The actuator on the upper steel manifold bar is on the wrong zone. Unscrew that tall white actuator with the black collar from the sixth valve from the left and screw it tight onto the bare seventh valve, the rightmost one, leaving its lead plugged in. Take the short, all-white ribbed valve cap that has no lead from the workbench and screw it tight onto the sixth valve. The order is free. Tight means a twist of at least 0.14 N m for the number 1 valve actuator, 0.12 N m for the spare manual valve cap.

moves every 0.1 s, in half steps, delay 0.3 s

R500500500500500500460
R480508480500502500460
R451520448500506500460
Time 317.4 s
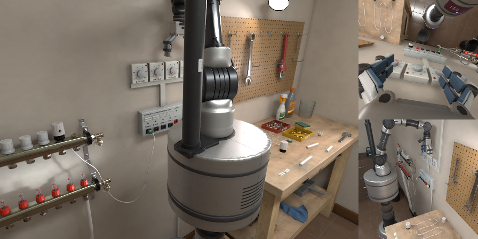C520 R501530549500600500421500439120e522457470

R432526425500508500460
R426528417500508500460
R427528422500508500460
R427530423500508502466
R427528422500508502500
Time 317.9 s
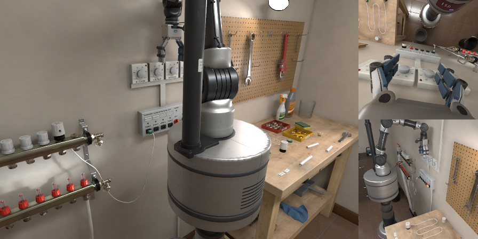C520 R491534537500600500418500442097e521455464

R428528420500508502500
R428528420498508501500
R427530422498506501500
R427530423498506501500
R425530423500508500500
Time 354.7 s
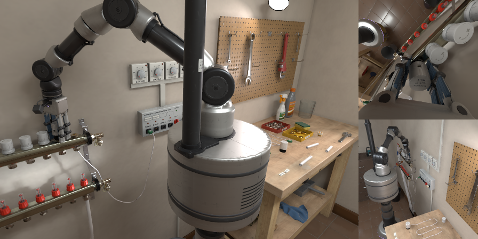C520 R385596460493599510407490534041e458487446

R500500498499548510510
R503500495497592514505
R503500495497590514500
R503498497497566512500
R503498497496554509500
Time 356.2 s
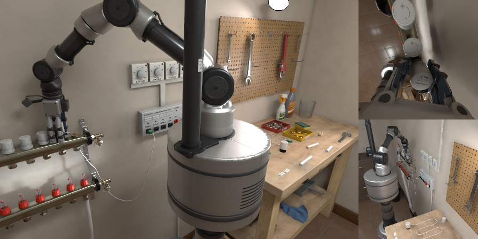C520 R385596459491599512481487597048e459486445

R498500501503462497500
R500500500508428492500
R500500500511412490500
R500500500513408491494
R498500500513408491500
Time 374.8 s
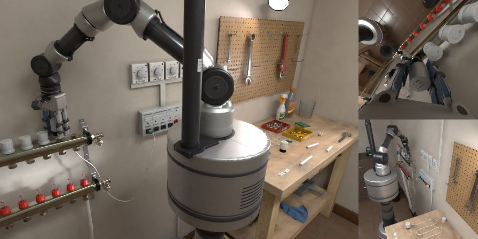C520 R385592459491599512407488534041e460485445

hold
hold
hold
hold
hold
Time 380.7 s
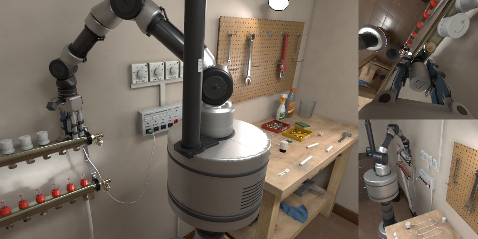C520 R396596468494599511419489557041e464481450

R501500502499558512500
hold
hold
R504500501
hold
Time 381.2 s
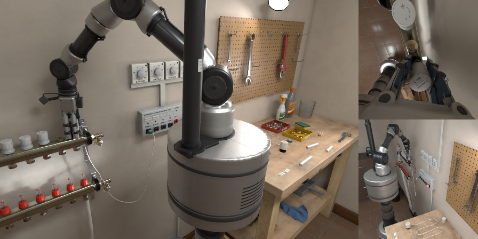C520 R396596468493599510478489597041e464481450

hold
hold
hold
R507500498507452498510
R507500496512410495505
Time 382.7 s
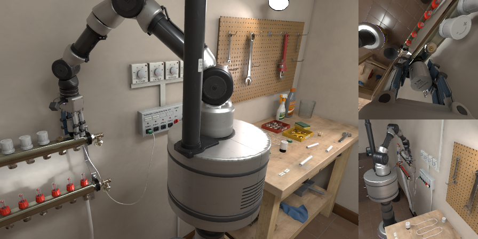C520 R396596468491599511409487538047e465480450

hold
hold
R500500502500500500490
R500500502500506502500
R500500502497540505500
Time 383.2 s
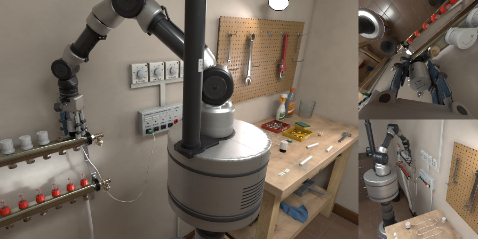C520 R396596468491599512404488527047e465480450

R500500500492578508500
R500500502491596512500
R500500502492600515500
R500500502494600517500
R501500502496592516500
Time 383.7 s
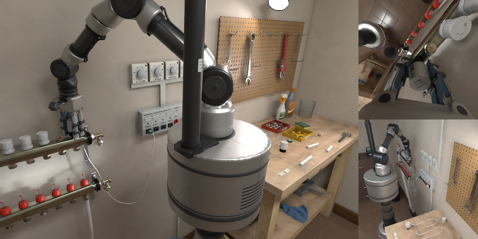C520 R396596468493599511416488553042e464481450

R501500502499558512500
R503500503502524507500
R504500501
hold
hold
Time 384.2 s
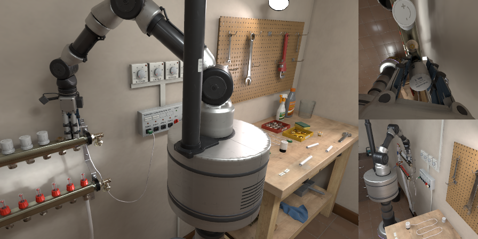C520 R396596468492599510480488597042e464481450

hold
hold
hold
R506500500507450496510
R507500496510408492504
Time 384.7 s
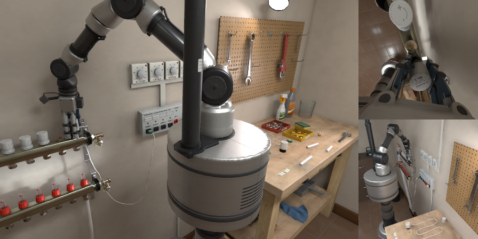C520 R396596468492599510482488598041e464481450

R505500495510412492500
R501500496508434494500
R503500497507448496500
R503500497507450496500
R500500498508438494500
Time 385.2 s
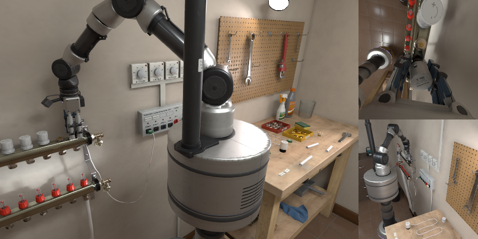C520 R396596468491599511440486579047e465480450

R499500498508428492500
R500500500506448493500
R500500500
hold
hold
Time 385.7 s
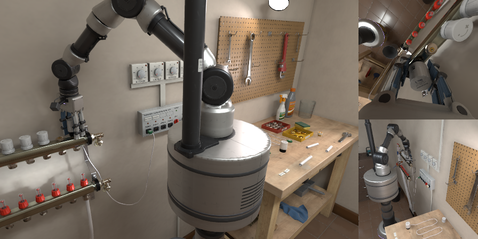C520 R396596468491599512407487536046e465480450

hold
R500500502500500500491
R498500501500506502500
R498500501497540505500
R500500500492578508500
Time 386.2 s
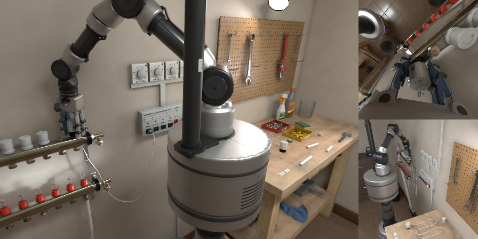C520 R396596468491599512404488527046e465480450

R500500500491596512500
R500500502494598515494
R500500502494600517500
R501500502496592517500
R501500502499558512500
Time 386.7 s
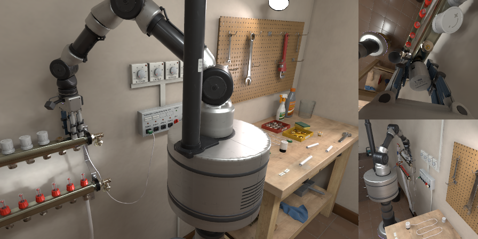C520 R396596468493599511427488567042e464481450

hold
hold
R504500501503500503500
hold
hold
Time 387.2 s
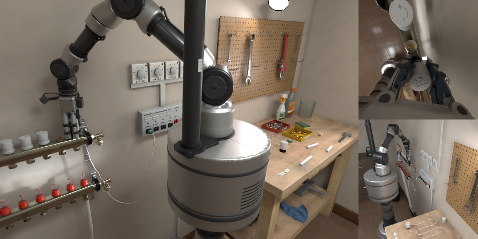C520 R396596468492599510482489598041e464481450

hold
hold
hold
hold
R505500497507452498510
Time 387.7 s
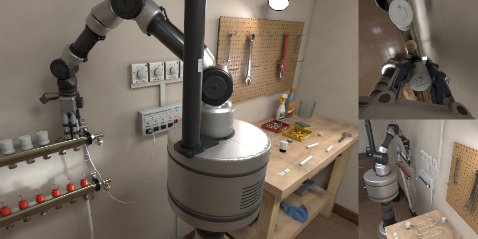C520 R396596468492599510482489598041e464481450

R507500496512406493505
R505500495512404493500
R501498496508426492500
R503498497508436494500
R503498497508440494500
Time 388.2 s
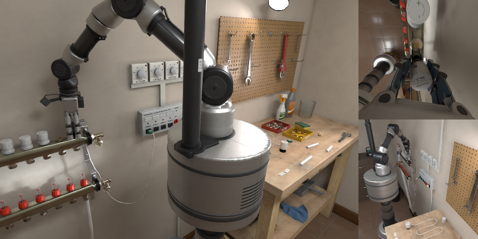C520 R396596468492599510461487591046e465480450

R500498498506440493500
R498498500506444493500
R500500502505464497500
hold
R500500500500498500500
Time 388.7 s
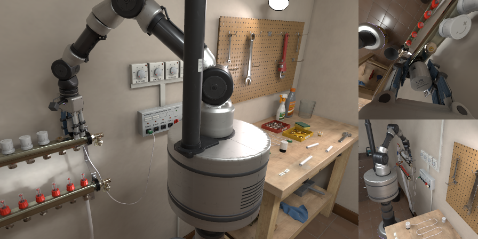C520 R396596468491599511413487548047e465480450

hold
hold
hold
R500500502500500500490
R498500501500506502500
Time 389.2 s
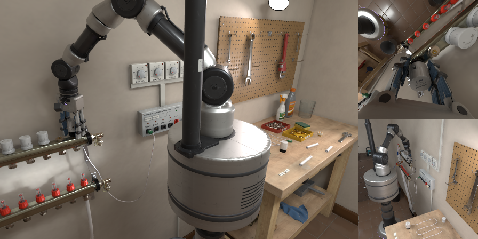C520 R396596468491599512404488527047e465480450

R498500501497540505500
R500502500494578509500
R500500502493596513500
R500500502492598515500
R500500502494598517500
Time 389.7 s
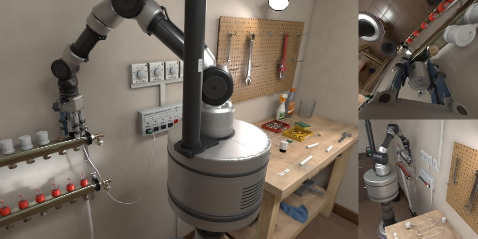C520 R396596468491599511408488538043e465481450

R501500502496594517500
R501500502499558512500
R502500500500524506500
hold
hold
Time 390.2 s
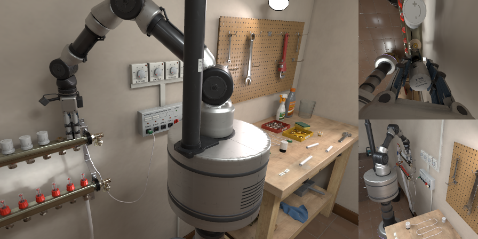C520 R396596468493599510464488593042e464481450

R504500501503498503500
hold
hold
hold
R507500498507456498510
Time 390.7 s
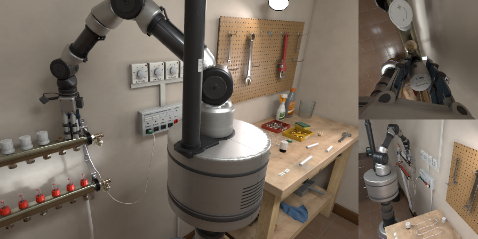C520 R396596468492599510482488598041e464481450

R507502496510414492504
R505500495510408492500
R501500496508426492500
R503500495508436494500
R501500494508436494500
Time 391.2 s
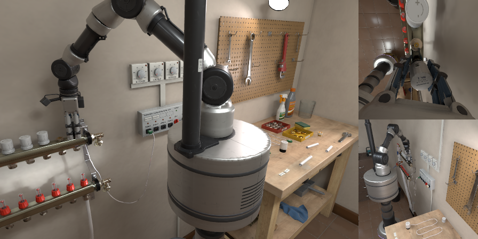C520 R396596468491599511454486588048e465480450

R503500497508434494500
R503500497506440493500
R503500497503462495500
R502500499502486499500
R502500499
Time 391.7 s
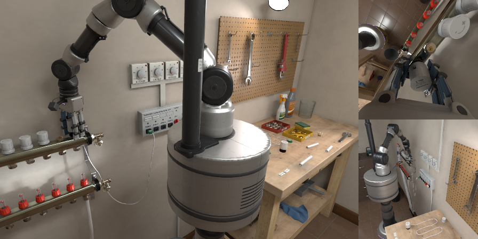C520 R396596468491599511414486549047e465480450

hold
R502500499500500500500
R502500499500500500491
R501500502
R499500504500504500500
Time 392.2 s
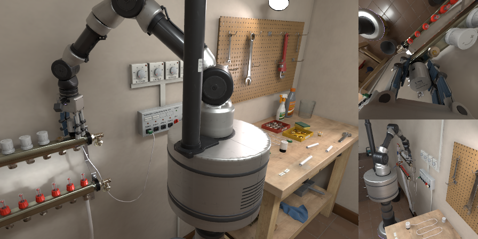C520 R396596468491599512405488527047e465480449

R501500504497536505500
R501500504493574511500
R501500504492596515494
R501500504492600515500
R501500504494602517500
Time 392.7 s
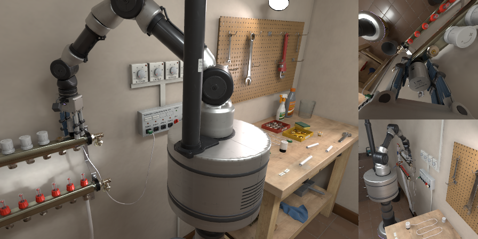C520 R396596468492599511408488536042e464481450

R501500502496596517500
R503500503498564514500
R504500501500526508500
hold
hold
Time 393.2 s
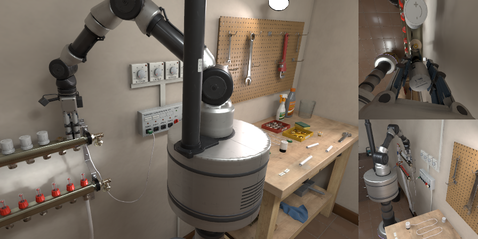C520 R395596468493599511470488595042e464481450

hold
hold
hold
hold
R507500498507454498510
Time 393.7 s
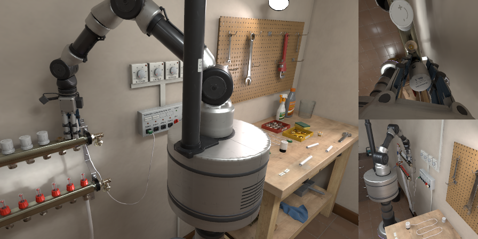C520 R395596468492599510481488598042e464481450

R509502496510408492504
R509500496512406493500
R503500497510426494500
R501500494508438494500
R501500494506440493500
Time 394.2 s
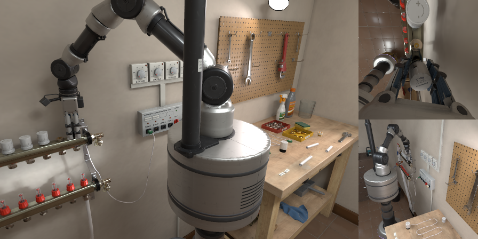C520 R396596468492599510452487587047e464481450

R500500498506438493500
R500500500506444493500
R500500502505464497500
hold
hold
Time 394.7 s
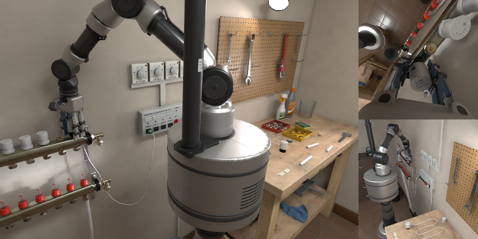C520 R396596468491599511410487542047e465480450

R500500500500500500500
hold
hold
hold
R500500502500500500491
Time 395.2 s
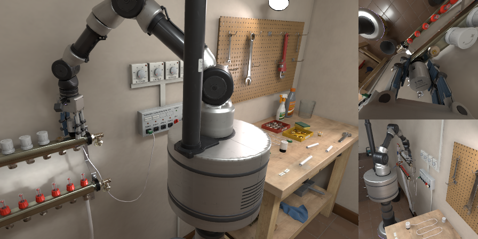C520 R396596468491599512405488527046e465480450

R500500502500506500500
R500500502497540505500
R500500500494578509500
R500500500491596512500
R500500500492598515494
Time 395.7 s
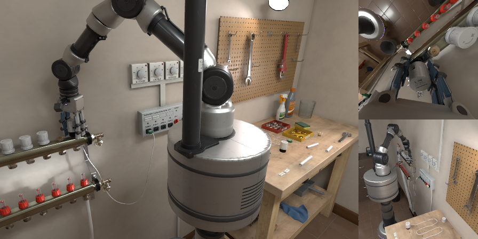C520 R396596468491599512405488528043e465480450

R500500502494598517500
R500500502496594516500
R501500502499560512500
hold
hold
